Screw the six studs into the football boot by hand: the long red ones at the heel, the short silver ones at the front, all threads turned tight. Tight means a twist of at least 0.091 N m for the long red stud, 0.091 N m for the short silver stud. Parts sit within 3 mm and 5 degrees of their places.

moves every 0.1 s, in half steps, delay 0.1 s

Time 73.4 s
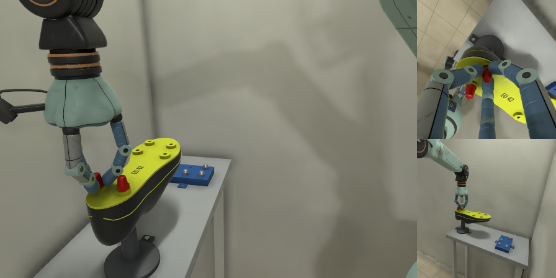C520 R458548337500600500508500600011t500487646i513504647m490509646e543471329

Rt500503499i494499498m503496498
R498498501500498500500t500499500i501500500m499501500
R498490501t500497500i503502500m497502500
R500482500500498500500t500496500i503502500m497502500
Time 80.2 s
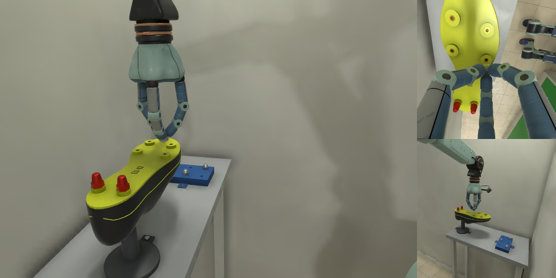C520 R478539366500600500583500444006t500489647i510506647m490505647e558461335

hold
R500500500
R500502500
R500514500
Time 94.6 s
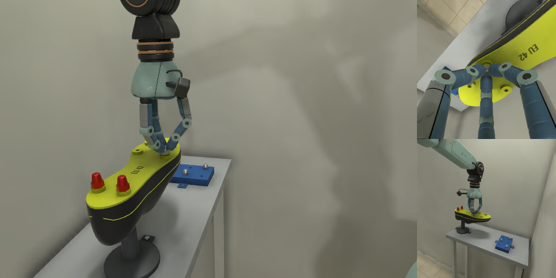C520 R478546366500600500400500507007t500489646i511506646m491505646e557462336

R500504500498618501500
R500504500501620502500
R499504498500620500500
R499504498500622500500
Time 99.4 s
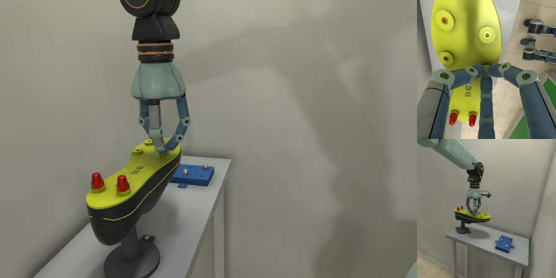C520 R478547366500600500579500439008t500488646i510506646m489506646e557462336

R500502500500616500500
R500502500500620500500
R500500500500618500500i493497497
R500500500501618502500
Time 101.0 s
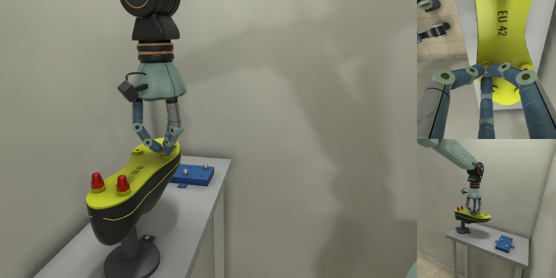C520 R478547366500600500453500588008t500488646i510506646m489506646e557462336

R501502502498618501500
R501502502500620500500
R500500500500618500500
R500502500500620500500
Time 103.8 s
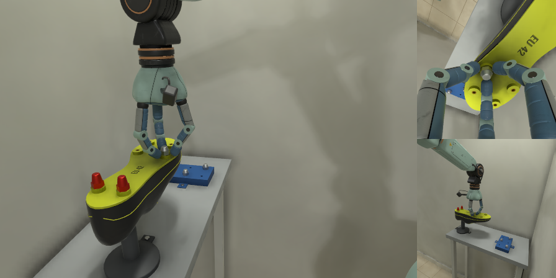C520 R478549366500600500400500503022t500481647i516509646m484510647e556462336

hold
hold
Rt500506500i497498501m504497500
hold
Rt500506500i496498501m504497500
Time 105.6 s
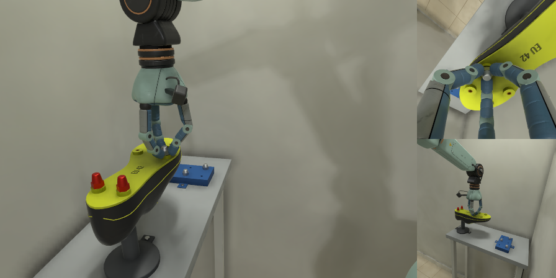C520 R478549366500600500400500507010t500487647i512507647m489507646e556462336

R500500500498568501500
R500500500498594501500
R498500501500610500500
R497500500500614500500
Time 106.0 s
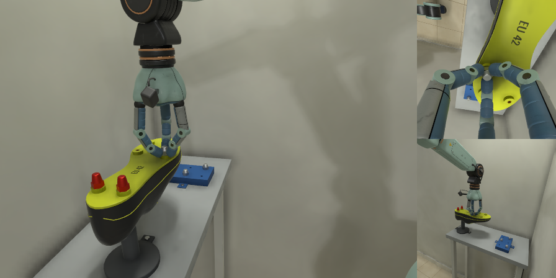C520 R478549366500600500426500567010t500487647i512504646m489507646e556462336

R497500500500614500500i482494490m515488489
R498500501500616500500
R500500500500614500500
R500500500500614500500
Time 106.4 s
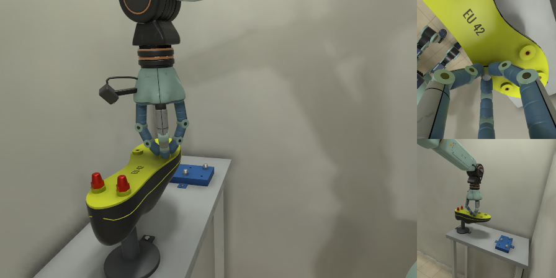C520 R478549366500600500503500600010t500487647i512505646m489507646e556462336

R500500500500614500500
R500500500501614502500
R500500500501614502500
R500500500500616500500
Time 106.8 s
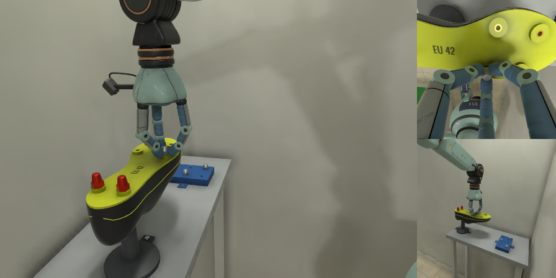C520 R478549366500600500578500563010t500487647i513505646m489507646e556462336

R498500501500604500500
R500498503500582500500i480496490m514486490
R500498503500556500500m513484490
R501500502500534500500
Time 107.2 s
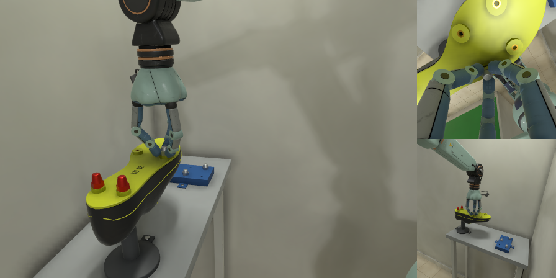C520 R478549366500600500600500506011t500487647i514503646m491509646e556462336

R501500502500518500500i479499490m512482489
R501500502500508500500
Ri478501490m511480489
hold
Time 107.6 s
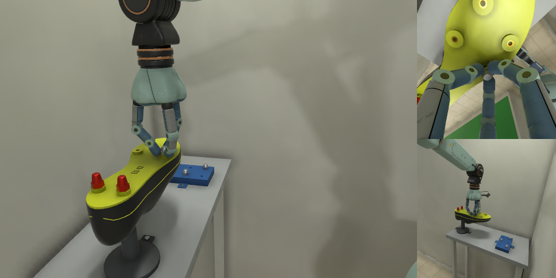C520 R478549366500600500600500498011t500487647i514503646m491510646e556462336

Ri478502490m510479488
Rt500508496i490498496m507491495
R501500502500498500500t500501500i500499500m501500500
R501494502t500498500i502501500m498501500
R501486502t500496500i504503500m496502500
R501478502t500496499
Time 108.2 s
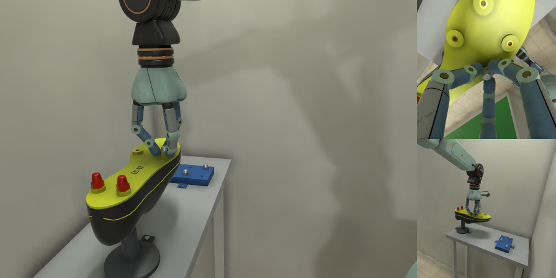C520 R478548366500600500600500499015t500484648i515503646m489512647e557462336

R500472500
R500474500i500503500m497499500
Ri499503500m497498500
R500498500i499503500
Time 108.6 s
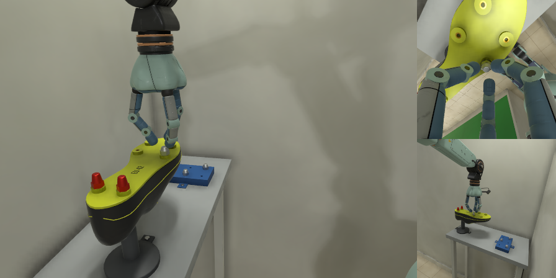C520 R478542366500600500600500498021t500481647i517506646m486512646e558462336

Ri500502500
Ri500502500m499499500
R500496503500494500500
R501490513500484500500
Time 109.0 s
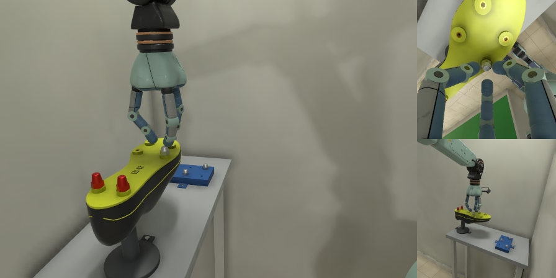C520 R478542366500600500600500500022t500481647i517509646m484510646e558462336

R503486524500466500500
R503488537500440500500
R503494553500418500500
R504498565500406500500
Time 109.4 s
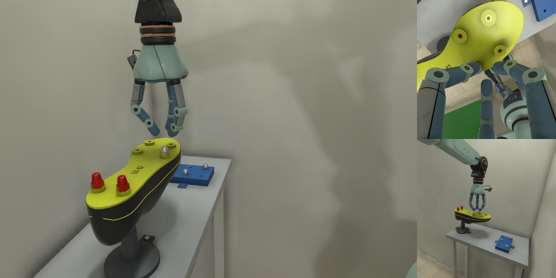C520 R479540374500600500591500541022t500481647i517509646m484510646e557463338

R506502571502400499500
R506508574502398499500
R505514573500398500500
R506522571500398500500
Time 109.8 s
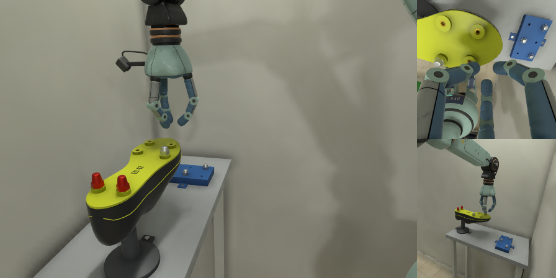C520 R480541390500600500538500593022t500481647i517509646m484510646e553466345

R507528569500398500500
R504534565502396499500
R504544560503396500500
R505552554500398500500
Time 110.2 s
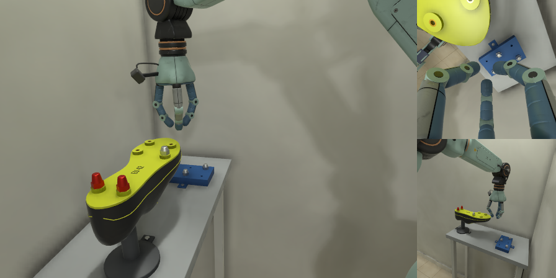C520 R481549405500600500462500592022t500481647i517509646m484510646e549472353

R504556547500400500500
R502564538500398500500
R502566527501398502500
R503564519501400502500
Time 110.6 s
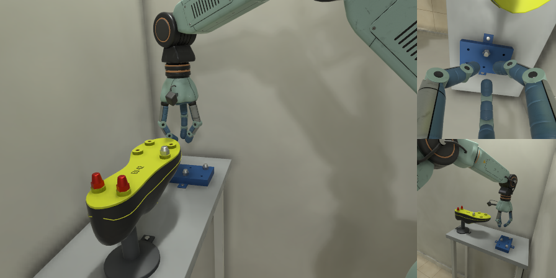C520 R481563413500600499408500540022t500481647i517509646m484510646e546477359

R502558511502404499500
R500550506502414499500
R498540501500438500500
R500528500501464502500
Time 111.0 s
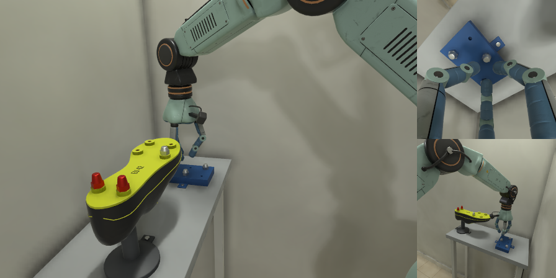C520 R481574415500600500402500479022t500481647i517509646m484510646e544481362

R502516499500482500500
R500506500500494500500
hold
hold
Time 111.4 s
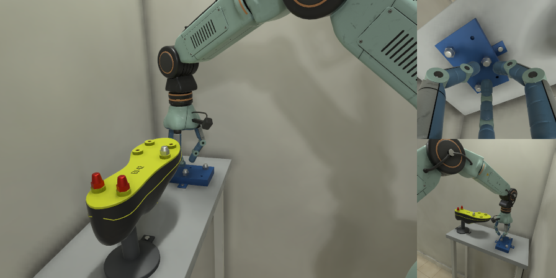C520 R482576415500600500404500471022t500481647i517509646m484510646e543482362

hold
R500518500
R500534500t500505500i496498500m504498500
R500534500
R500524500t500505500m504498500
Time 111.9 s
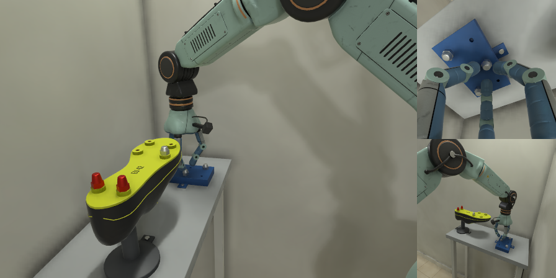C520 R482581415500600500404500472019t500483647i515509646m485509646e542483363

R500512500t500505500i496498500m504497500
Rt500505500i496498500m504497500
Rt500505500m504497500
Rt500500499i501500500m504497500
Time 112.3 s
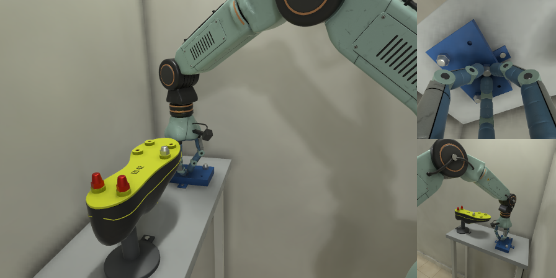C520 R482583415500600500404500472009t500488647i512507647m489506647e542484363

Rt500503498i496498498m504498498
Rt500507496i492495495m508496495
Rt500506497i492496496m506497496
R500496500
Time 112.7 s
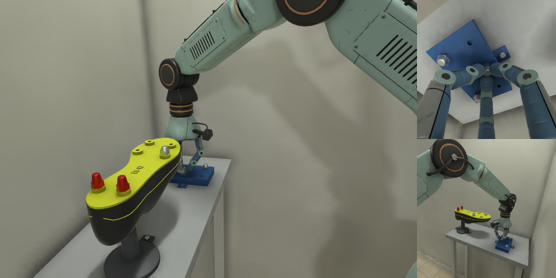C520 R482583415500600500404500472007t500489646i511506646m491505646e542484363

R500486500500498500500
R499470498500492500500t500505498
R500452497500480500500
R498428491500454500500
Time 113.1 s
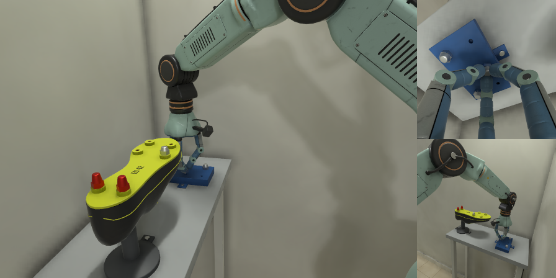C520 R481578415500600500406500467007t500489646i511507646m491506646e543482362

R493408485500426500500
R488402474500412500500
R484400461499408498500i492494496m507496496
R477408446500408497500t500506497i492494495m508495495
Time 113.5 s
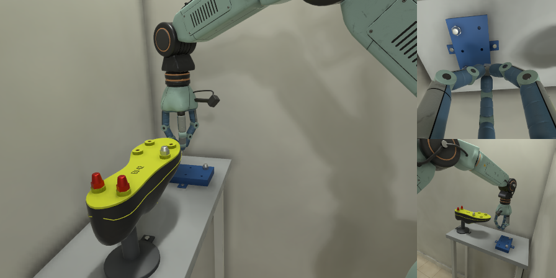C520 R480558410499600500437500422007t500489646i511507646m491506646e547475357

R472418434502406499500t500507497i491494495
R467432423500404500500
R465446414499406498500
R461460407499406498500
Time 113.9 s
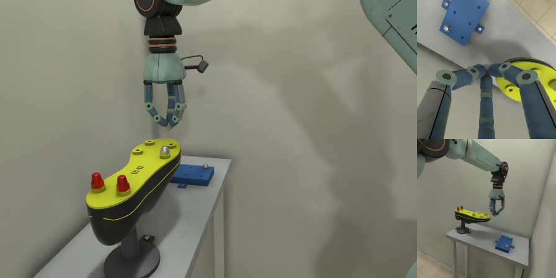C520 R473541395500600501505501400006t500490646i511506646m491505646e547471348

R458474406499406498500
R465486417499408498500
R471500433498416501500
R482514458498440501500
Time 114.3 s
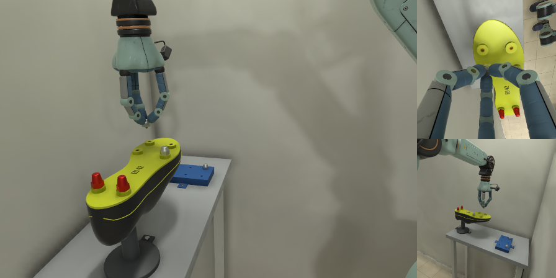C520 R465536376501600501568500427006t500490646i511506646m491505646e546471342

R491522481498464501500
R499518496
R500506500500496500500
R500500500500500500500
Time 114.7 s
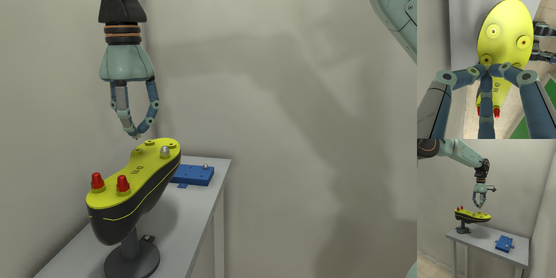C520 R464540372500600500583500445006t500490646i511506646m491505646e545471341

R500500500
R500502500
R498514501
R497524500
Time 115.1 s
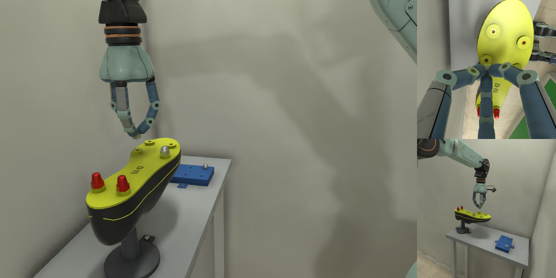C520 R464540371500600500583500445006t500490646i511506646m491505646e545471341

R497524500
R500518500
R500512500
R500508500
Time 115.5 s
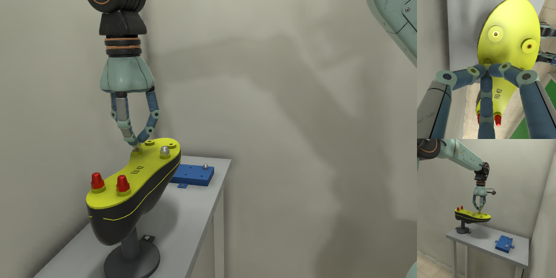C520 R463545371500600500583500445006t500490646i511506646m491505646e544472341

R500506500
Ri492493495
hold
hold
R500504500500550500500t500508495i489492493m510495494
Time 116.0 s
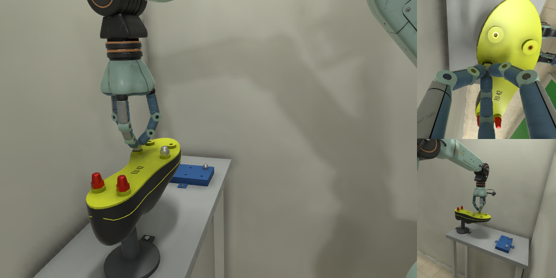C520 R463546371500600500583500445006t500490646i511506646m491505646e544472341

R500504500500600500500t500509495
R500502500500616500500i488493493
R501502502500620500500
R502502499500620500500i487494493m509494495
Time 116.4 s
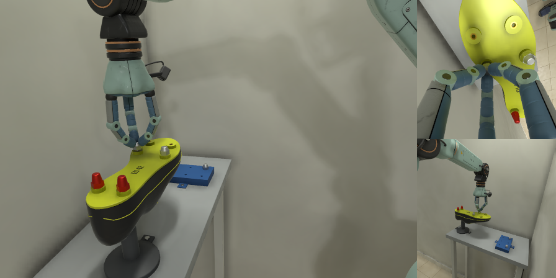C520 R463546372500600500517500401006t500490646i511505646m492506645e544472341

R502502499498618501500
R502502499498618501500
R502502499500620500500
R500504497499620498500
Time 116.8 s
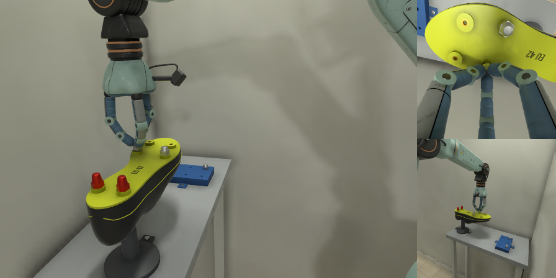C520 R463546372500600501433500425006t500490646i511505646m492505646e544471341

R500504497498620501500
R500502497498618501500
R500502497500618500500
R499504498500620500500t501509496i488495494m510493494
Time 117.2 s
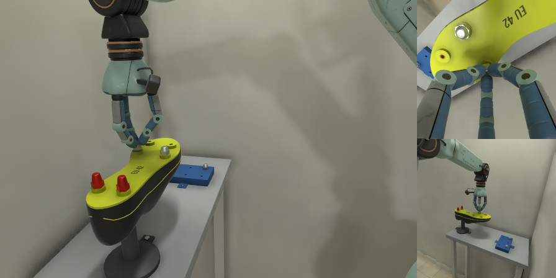C520 R464546372500600500400500506006t500490646i510505646m491505646e545471341

R499502498498620501500
R499502498498620501500
R499504498500620500500
R499504498500620500500
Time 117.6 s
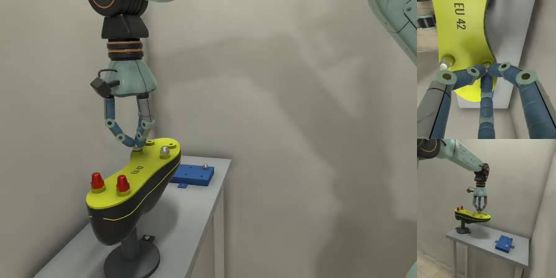C520 R464546372500600500443500582006t500490646i510505646m491505646e544472341

R497504500498620501500
R497504500498620501500
R497502500500618500500
R497504500500620500500
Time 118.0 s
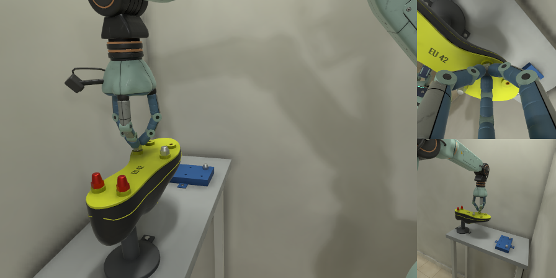C520 R464546371500600500528500596006t500490646i510505646m491505646e544472341

R498504501501620502500
R498502501501618502500
R498504501500620500500
R498504501500620500500
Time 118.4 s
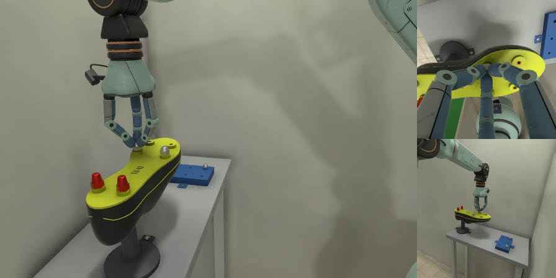C520 R464546371500600500593500537006t500490646i510506646m491505646e544472341

R498504501500612500500t501507497i491496495m507494496
R501504502500568500500t500502499i497499499m502498499
R501504502500514500500t500499500i501501500m499501500
R501504502500452500500t500497500i503502500m497502500
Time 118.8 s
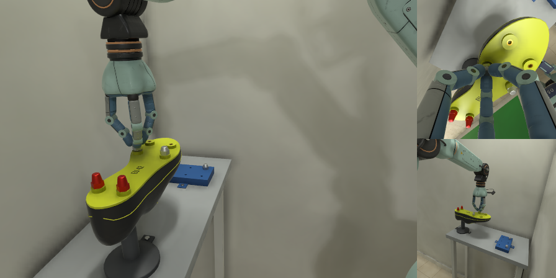C520 R464546371500600500599500488007t500489647i511506646m490505646e544471341

R500504500500404500500t500495500i504503500m496503500
R500502500500384500500
R500500500502380499500i502501500
R500500500502380499500m498501500
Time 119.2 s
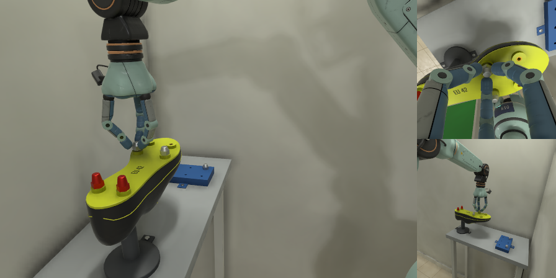C520 R464546371500600500578500563016t500484647i515508646m487508646e544471341

R498500501500382500500t500499500
R498500501500382500500
R500500500499384498500t500499500
R502500499499384498500
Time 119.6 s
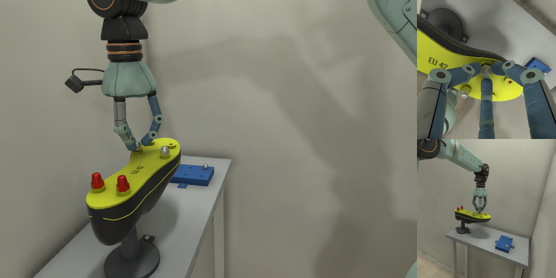C520 R464546371500600500500500600018t500483647i515508646m486509646e544472341

R500500500500380500500
R500500500500380500500
R500500500500382500500
R500500500500382500500
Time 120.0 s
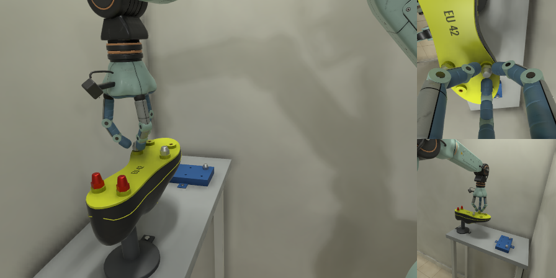C520 R464546371500600500422500562018t500483647i515508646m486509646e544472341

R500500500500382500500
R500500500502380499500
R500500500502382499500
R500500500500382500500
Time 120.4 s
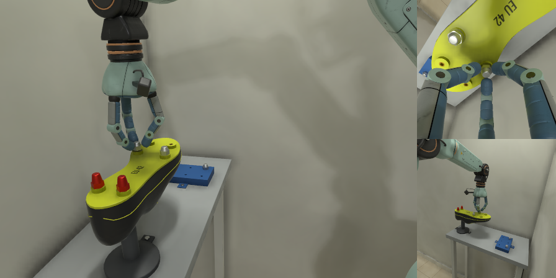C520 R464546371500600500402500478018t500483647i515508646m486509646e544471341

R500500500500380500500
R500500500502382499500
R500500500502382499500
R500500500500380500500
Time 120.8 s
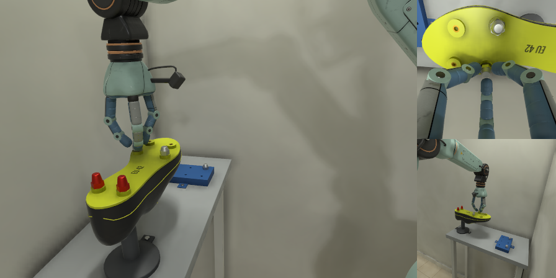C520 R464546371500600500457500410018t500483647i515508646m486509646e544471341

R500500500500382500500
R500500500502382499500
R500500500502382499500t500505500i496498500m503498500
R500500500500382500500
